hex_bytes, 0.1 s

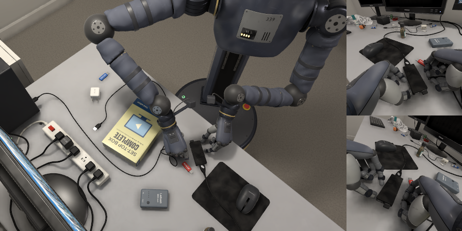R 118 1028 406, 33 94 2, 23 -6 -97, 0, tips 18 35 106, 19 55 109, 6 45 63, -10 43 57, -22 42 51. L 192 1013 426, -50 86 -13, -24 0 97, 11, tips 15 -29 125, 15 -66 125, 6 -43 74, -10 -40 66, -22 -39 59. Base. Camera 1028, 6 88 48, 100 -7 0

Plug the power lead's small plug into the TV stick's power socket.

80480080C7FD80080CFEE7FC7E480C7FE82D80E8007FE81B8017FF8138087F380D800800800800800800DDD800800800800800800800800800800800800800800800800800800
